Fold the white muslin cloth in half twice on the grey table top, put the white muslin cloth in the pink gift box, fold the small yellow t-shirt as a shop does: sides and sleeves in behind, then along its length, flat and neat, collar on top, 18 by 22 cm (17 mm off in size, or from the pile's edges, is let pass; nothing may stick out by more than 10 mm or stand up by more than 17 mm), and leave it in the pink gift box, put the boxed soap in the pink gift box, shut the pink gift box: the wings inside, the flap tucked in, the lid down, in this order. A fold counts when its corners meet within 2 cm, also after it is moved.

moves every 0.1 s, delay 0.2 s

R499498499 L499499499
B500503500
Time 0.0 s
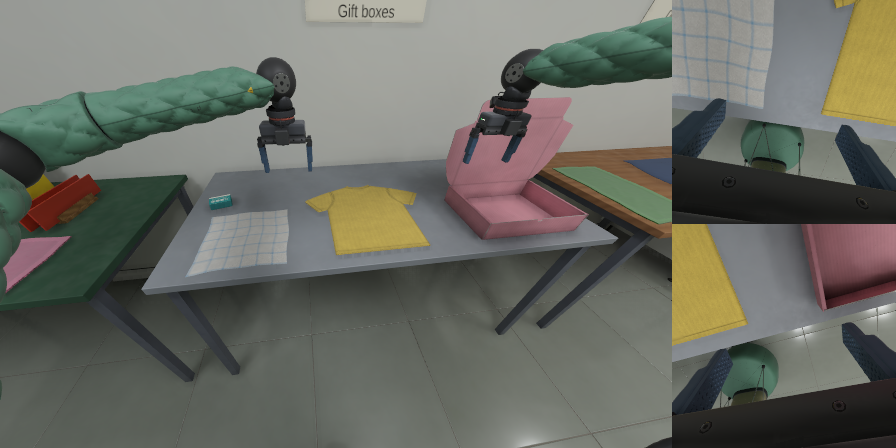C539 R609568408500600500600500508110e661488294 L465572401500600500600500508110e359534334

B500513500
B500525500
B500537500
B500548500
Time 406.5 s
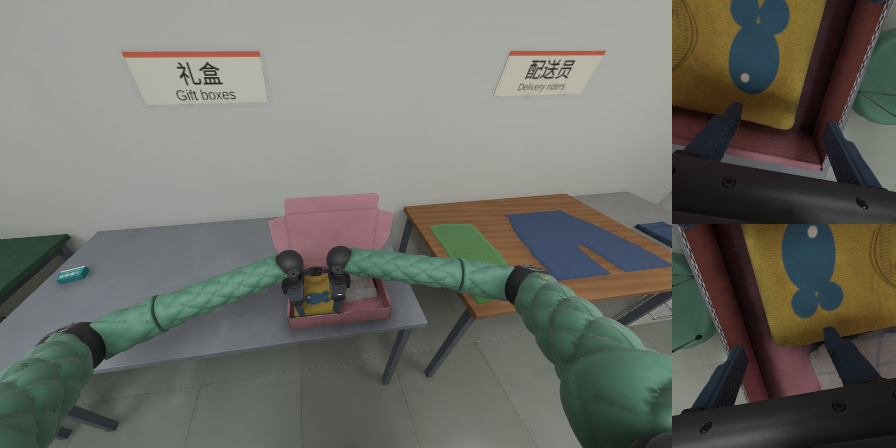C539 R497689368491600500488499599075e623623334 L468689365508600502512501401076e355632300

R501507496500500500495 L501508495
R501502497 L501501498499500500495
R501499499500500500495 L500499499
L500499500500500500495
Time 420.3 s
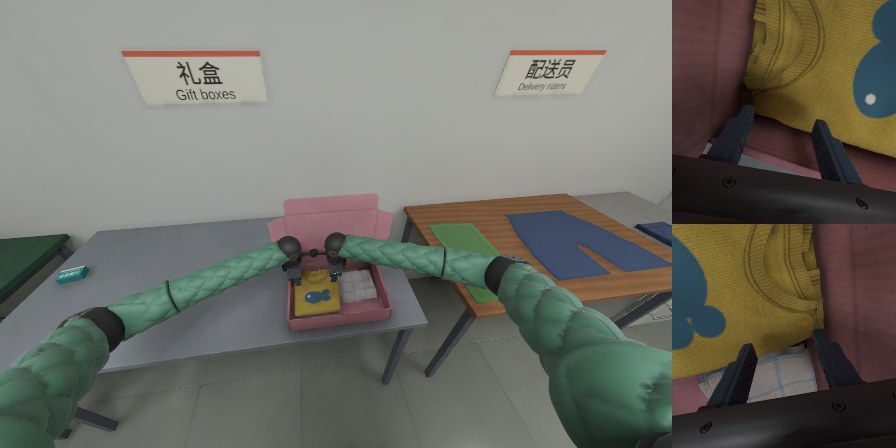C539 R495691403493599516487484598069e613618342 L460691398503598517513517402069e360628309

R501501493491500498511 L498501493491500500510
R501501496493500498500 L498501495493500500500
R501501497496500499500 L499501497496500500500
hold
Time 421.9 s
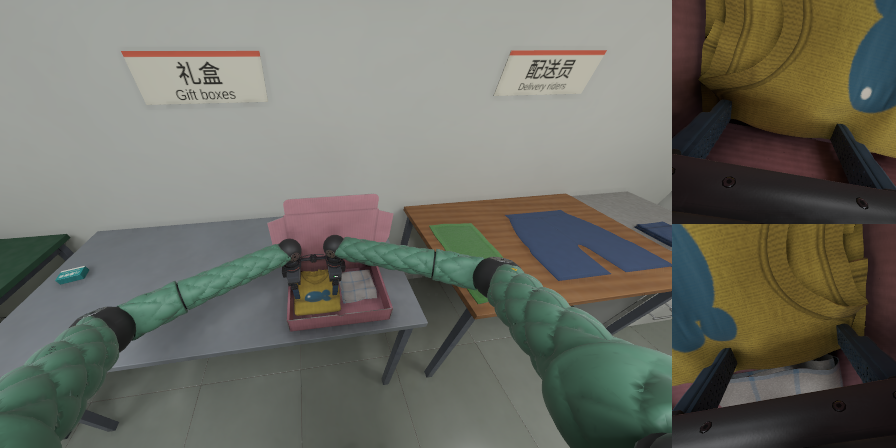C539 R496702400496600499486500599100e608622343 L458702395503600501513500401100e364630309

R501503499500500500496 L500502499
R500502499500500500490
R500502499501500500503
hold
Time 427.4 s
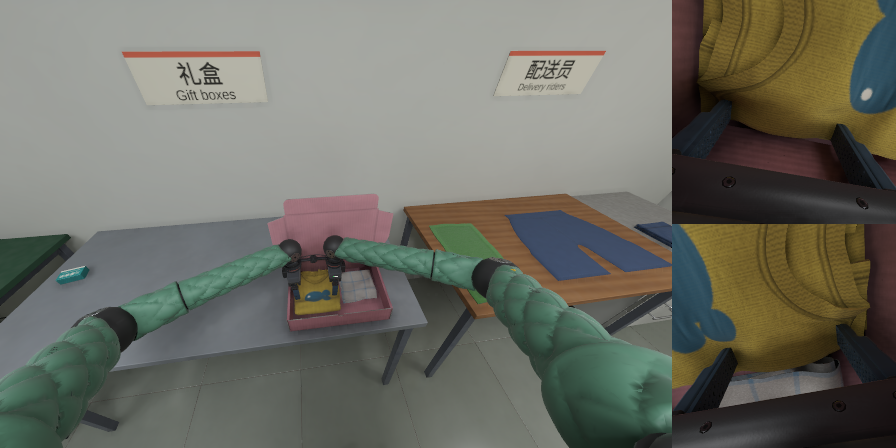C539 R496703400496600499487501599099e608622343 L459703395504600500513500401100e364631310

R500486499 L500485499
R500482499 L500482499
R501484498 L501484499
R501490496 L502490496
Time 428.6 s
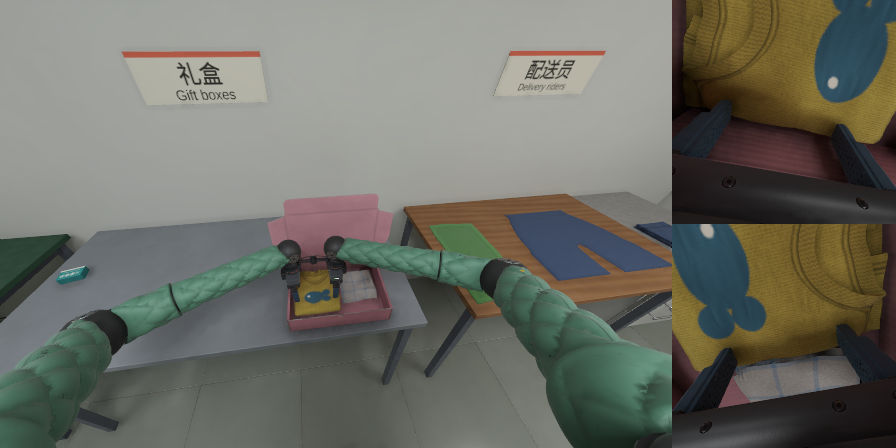C539 R497698394496600500487500599100e612621341 L459698389503600501513500401100e361630307

R501507498 L500506498
R501505499 L501505498
R501505499 L501505499
R500505499e493501503 L501505499
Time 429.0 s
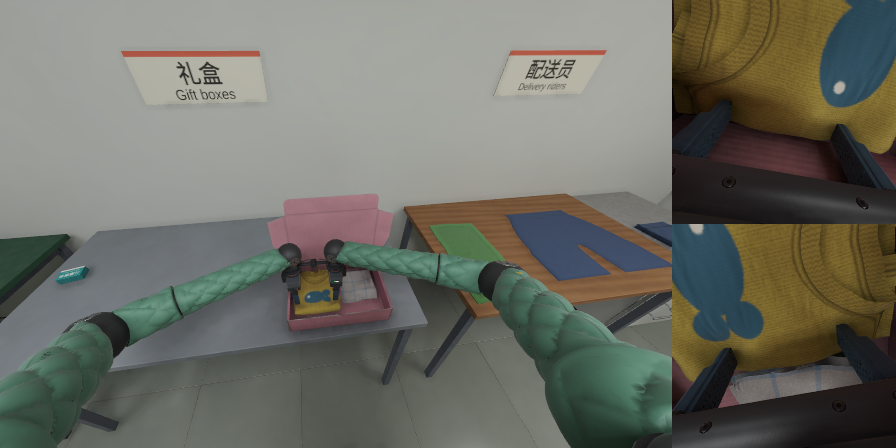C539 R497702394496600499487500599100e611623340 L459702389503600501513500401100e362632307

R501504499 L500504499
hold
R501504499
hold
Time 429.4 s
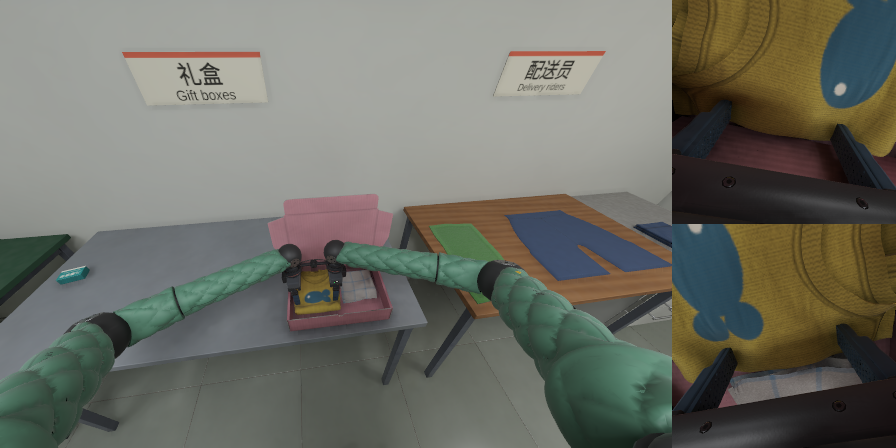C539 R497703394496600500487500599100e611623342 L459703390504600501513500401100e362632307

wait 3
R501498499 L500498498
R501492499 L500492498
R501487499 L500486499
R501482498 L501481499
R500483498 L501483498
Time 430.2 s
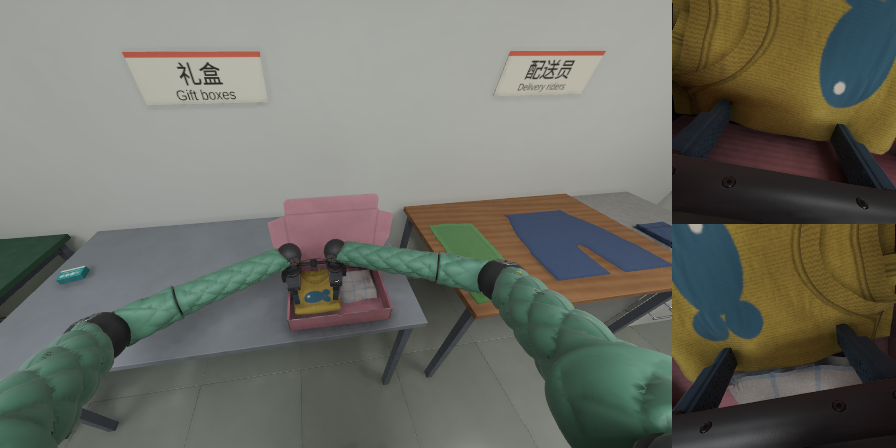C539 R497701394496600499487500599100e611622341 L459702389504600500513500401100e362632307

R500489496 L501489496
R502495487 L502495487
R503498480 L503498480
R502501483 L502501484
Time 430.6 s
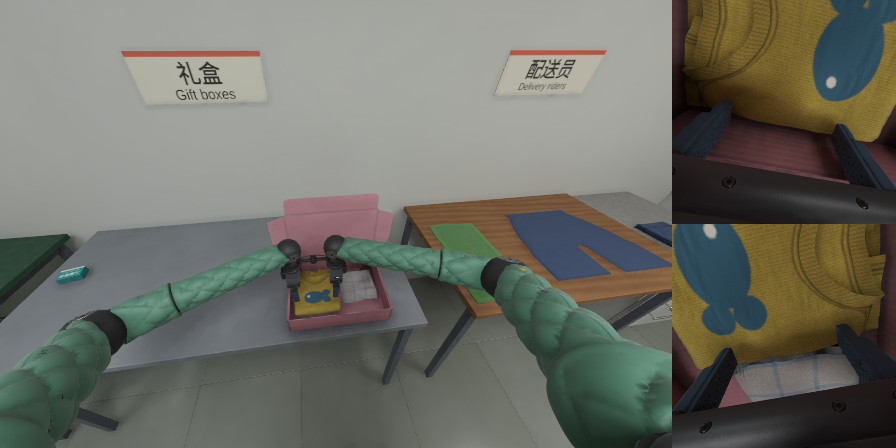C539 R497696393496600500486500599100e613621341 L460696388503600501513500401100e360630306

R501503493 L501502493
R501507499 L501507498
R501510500 L501511499
R501511499 L500511499
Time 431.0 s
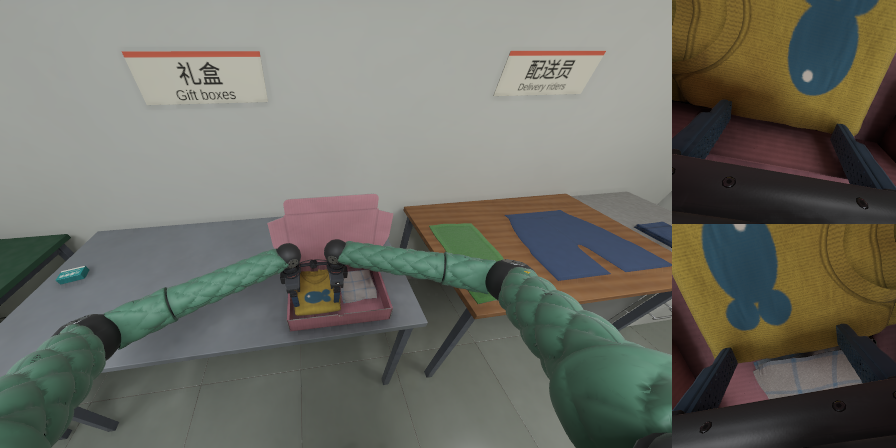C539 R497696388496600500487500599100e615622340 L460696383503600501513500401100e359631305

R500509499 L500509499
R500506499 L501506499e505501504
R500505499 L501505499
R501505499 L500504500
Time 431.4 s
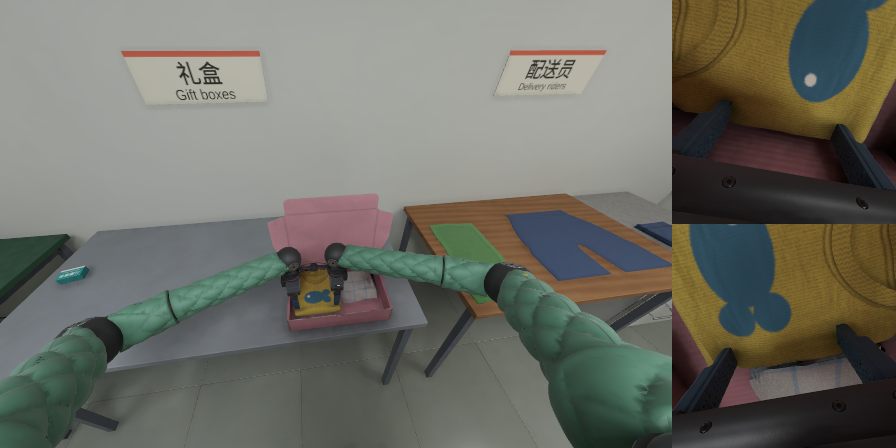C539 R497701388496600499487500599100e614624339 L460701383503600500513500401100e360632304

R501505499 L500505499
R501505499
hold
hold
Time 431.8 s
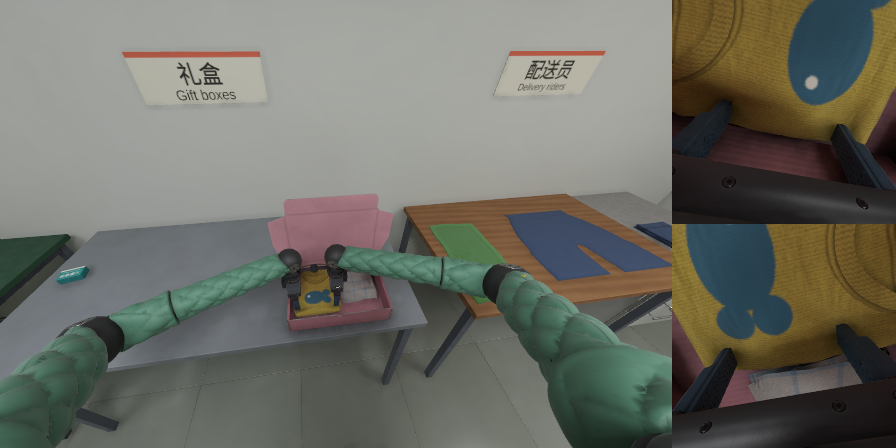C539 R497703389496600499487500599100e613624339 L460703383504600501513500401100e360632305

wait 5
R501503499 L500502499
R501498499 L500498499
R501493499 L500492499
R501487499 L500486499
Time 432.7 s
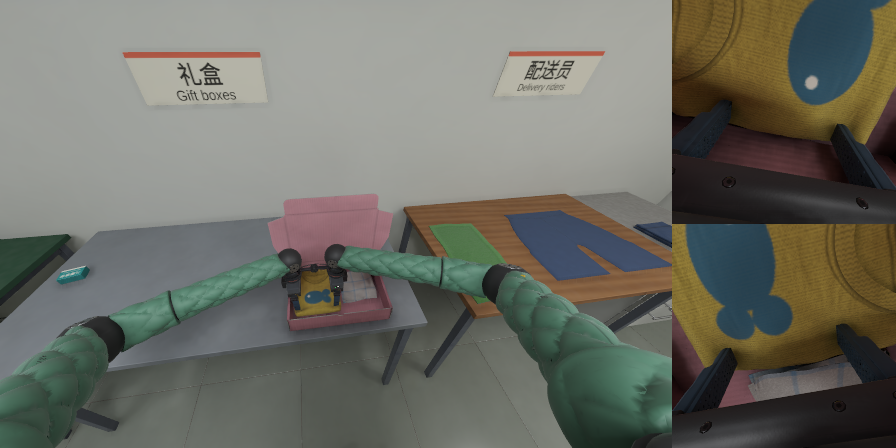C539 R497703389496600499487500599100e613624340 L460703384504600500513500401100e360632305

R500482498 L500482499
R500483498e498492506 L501484498
R501489497 L501489496
R502495488 L502495487
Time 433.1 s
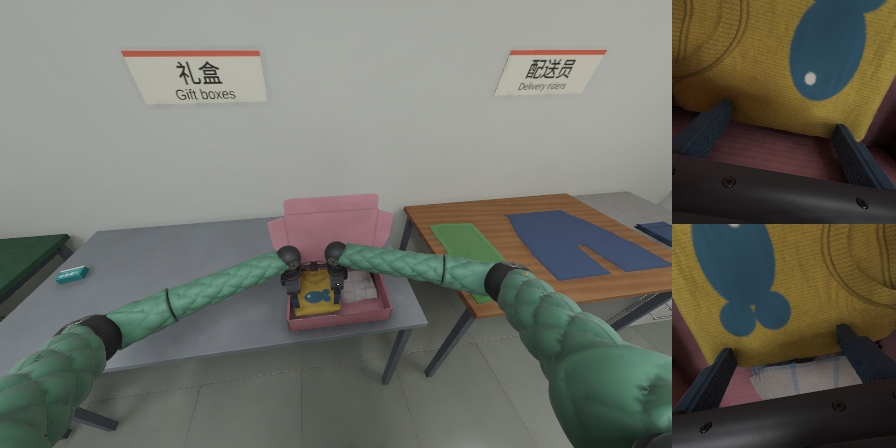C539 R498698388496600499487500599100e615622339 L460698383503600501513500401100e359631305

R503499479 L503498479
R502501482 L503501483
R501503491 L501503492
R500507499 L500507499
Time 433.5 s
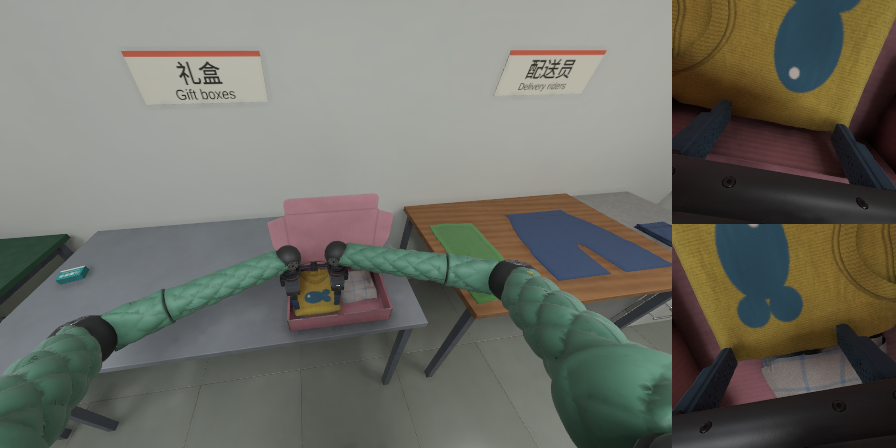C539 R498696383496600500486500599100e617621338 L461696377503600501513500401100e357631303

R500510500 L500510500
R500510500 L500510500
R501508499 L500508499
R501506499 L500507499
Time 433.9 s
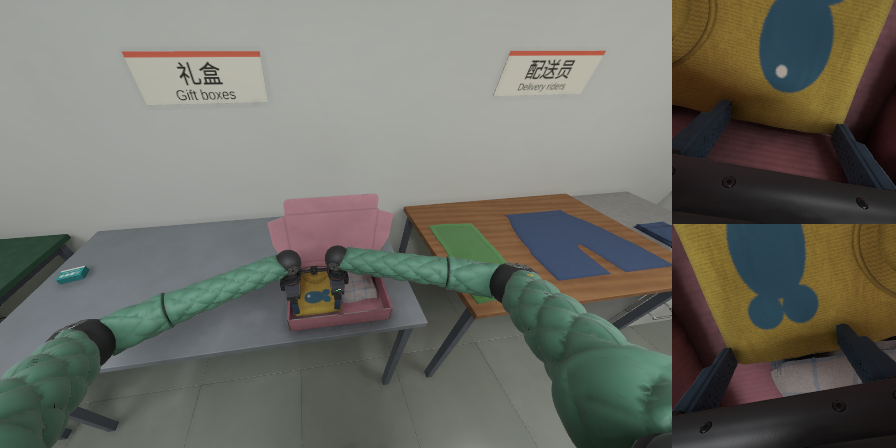C539 R498699382496600499486500599100e617623338 L461699377503600501513500401100e357632302

R500506498 L501506499
R500505499 L501505499
R501505499 L500505499
R501504500
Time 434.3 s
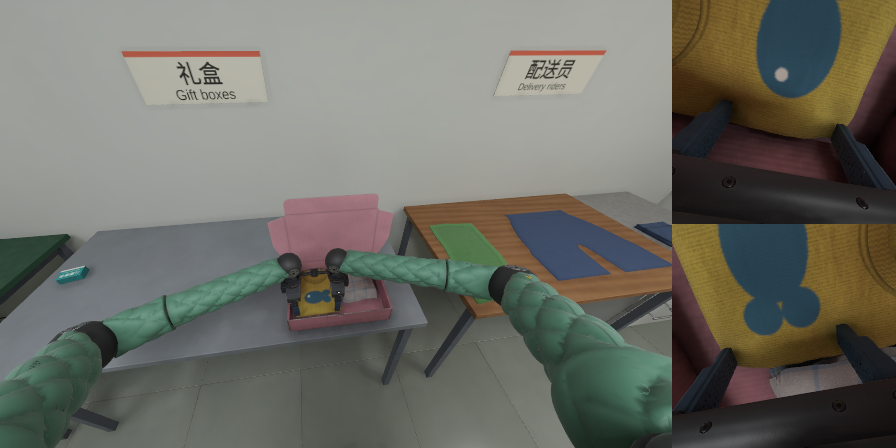C539 R498702382496600499487500599100e616624338 L461702377503600500513500401100e358633302

hold
hold
R501504499
hold
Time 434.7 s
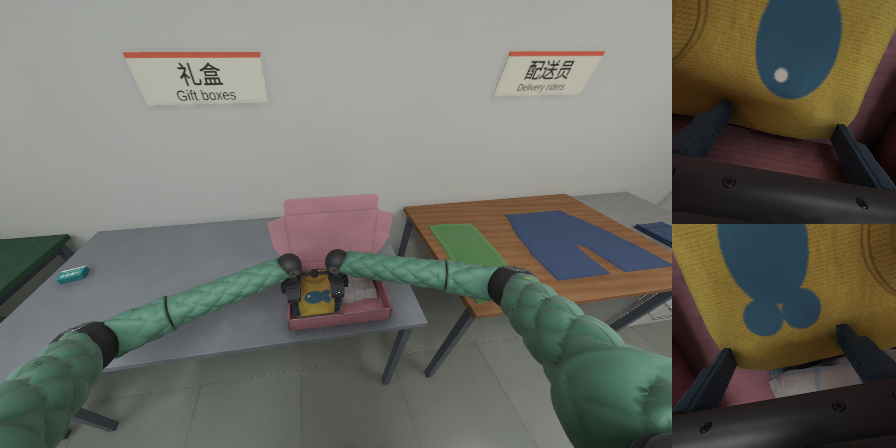C539 R498703383496600500487500599100e616625338 L461703378504600500513500401100e358633303

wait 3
R501502499 L500502499
R501496499 L500496499
R501489499 L500489499
R501481499 L500480499
R500475499 L500475499
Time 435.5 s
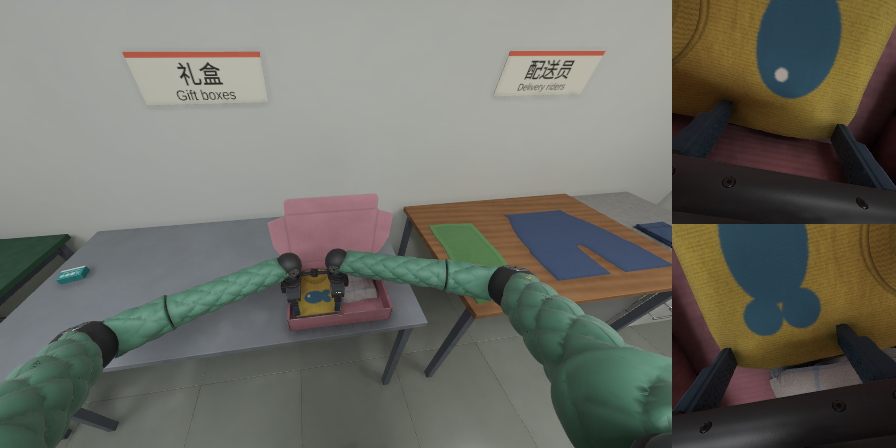C539 R498701382496600499487500599100e617624338 L461701377504600500513500401100e358633302

R500478498 L500478498
R501486498 L501487498
L501494499
hold
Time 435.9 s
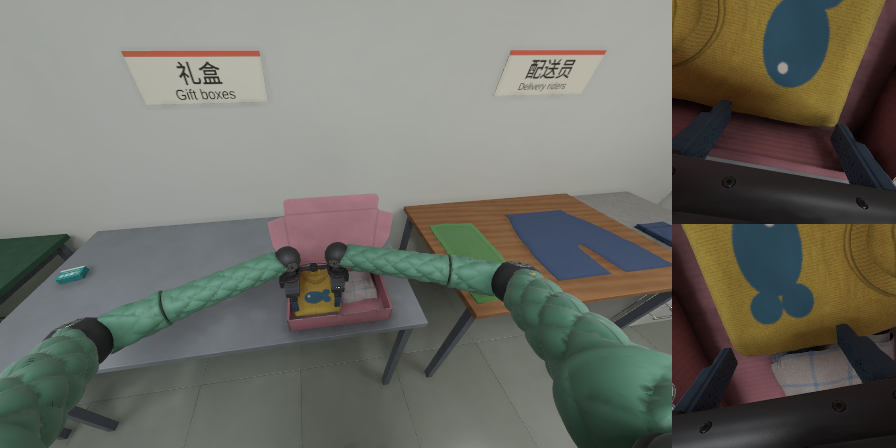C539 R498694382496600500487500599100e618621338 L461693377503600501513500401100e357630303

hold
R500499499
R499499499 L501499499
R495501498500500501500 L507501499500500499500
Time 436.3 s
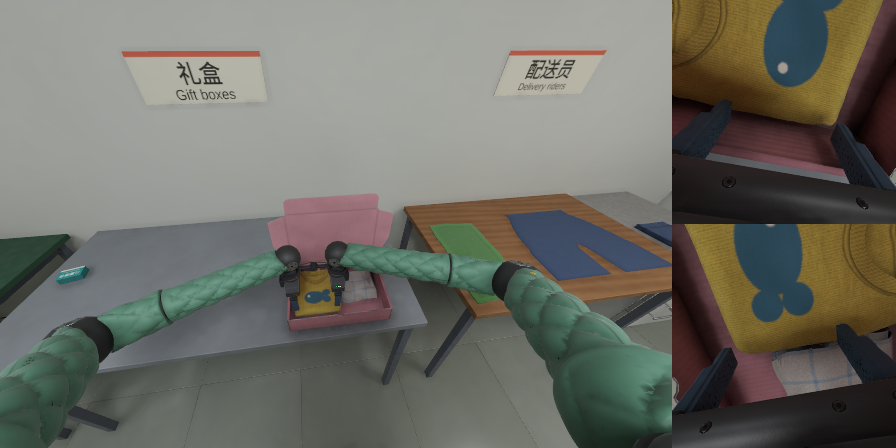C539 R498693382496600499487500599100e618621338 L461693377503600501513500401100e357630303

R491503497500500503500 L513503499500500497500
R488504496500500504500 L517505500500500496500
R489504497499500503500 L515505501501499497500
R493503498500500502500 L510503500501500498500
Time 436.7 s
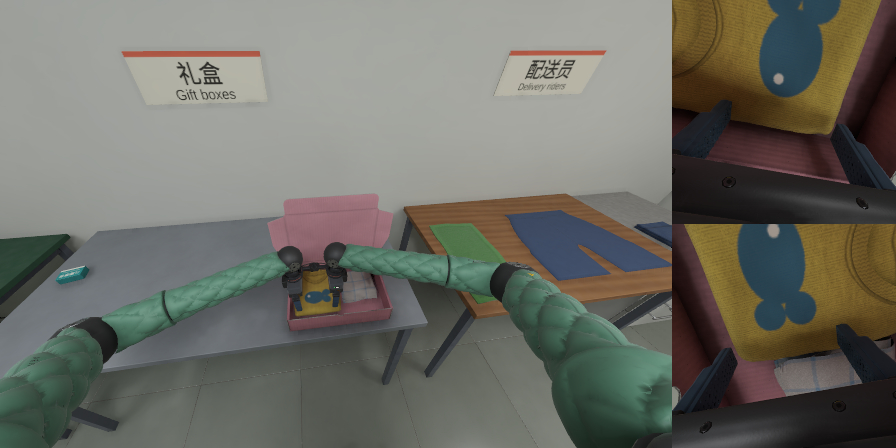C539 R495695381493600499487500599100e616623338 L465694377507600500513500401100e359632304

R497504498500500501500 L504503499
R500507498e495502501 L500507499
R500511499e494503501 L500511499
R501512500 L501512499
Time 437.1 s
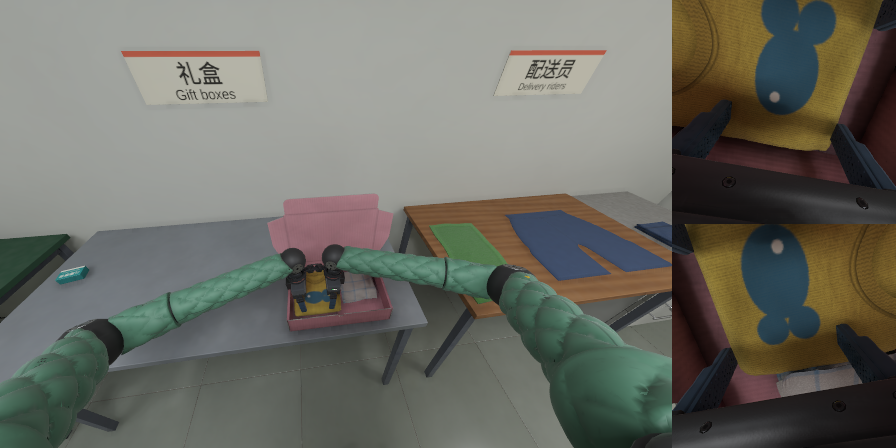C539 R493697381491600499487500599100e615624338 L467697378509600501513500401100e360634303

R501511499 L501510499
R501507498 L500507499
R500505499 L500505499
R500505499 L500505499
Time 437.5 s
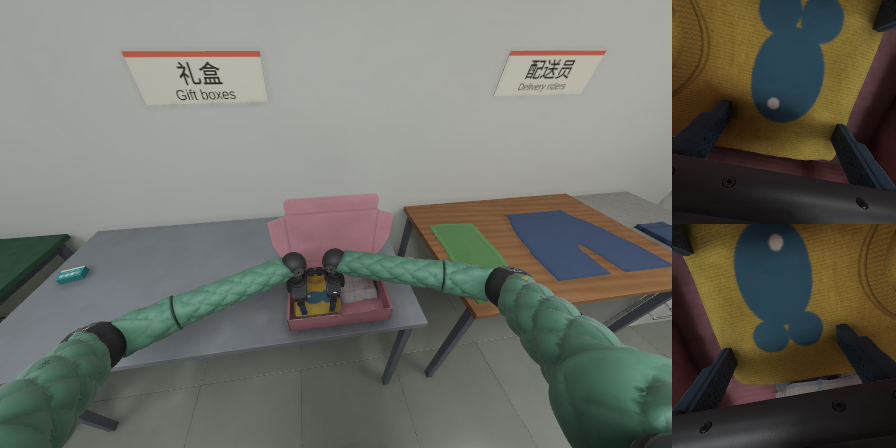C539 R493702381491600499487500599100e614626337 L468702378509600501513500401100e361635303

R501505499 L500506499
R501505499 Le503500504
hold
hold
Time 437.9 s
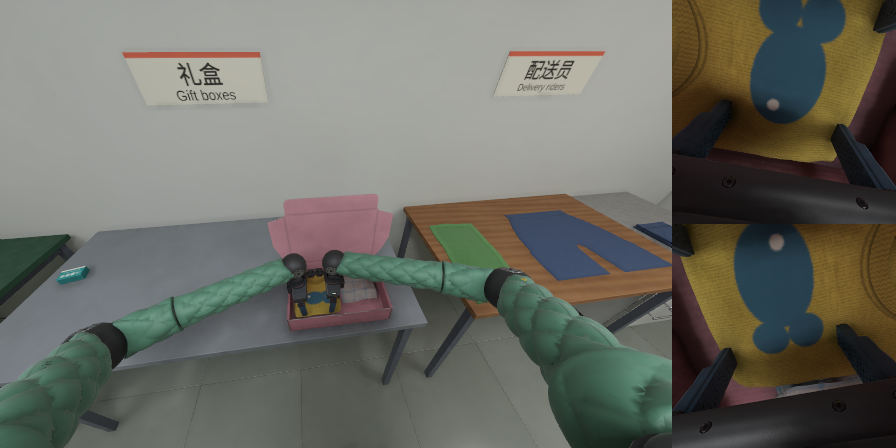C539 R493703382491600499487499599100e614626338 L468702378509600501513500401100e361635304

hold
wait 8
R501498499 L499498499
R501492499 L499492499
R501486499 L500486499
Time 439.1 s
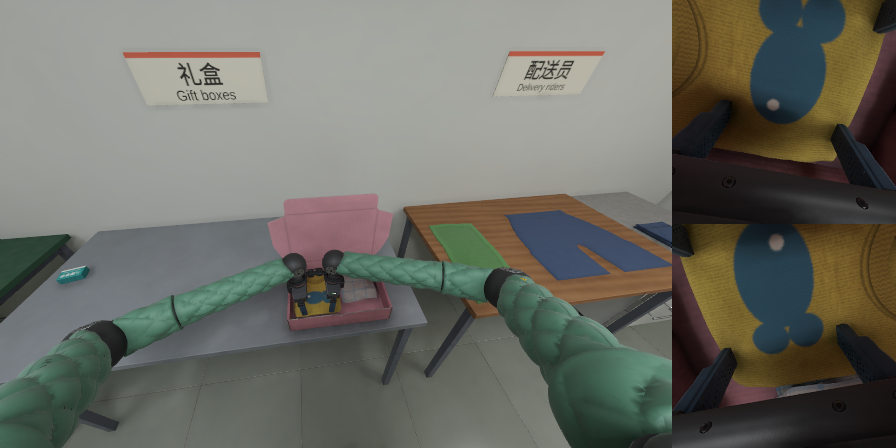C539 R493702382491600499487499599100e614626338 L468702378509600501513500401100e361635304

R501481499 L501481499
R500482498 L500483498
R503488498 L503489498
R518491501 L517494501
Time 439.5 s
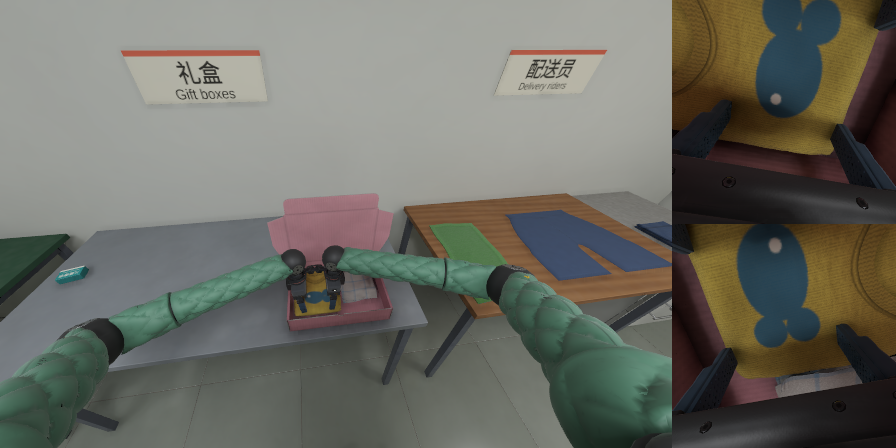C539 R493696381491600499487500599100e615624338 L467696377509600501513500401100e360633304

R532491504 L529498503
R527493503 L524501502
L510503501
L500507500
